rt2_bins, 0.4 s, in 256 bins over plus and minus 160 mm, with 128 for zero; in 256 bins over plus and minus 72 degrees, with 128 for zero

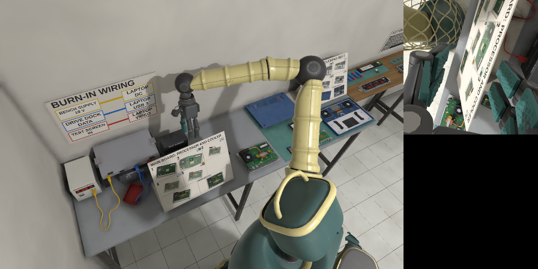R 608 -288 386, -26 23 -94, 83 -44 -34, 60. Base. Camera 175 324 1325, 32 -53 -79, -83 -55 3

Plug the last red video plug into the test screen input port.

1 128 128 128 128 128 128 117 128 128 128
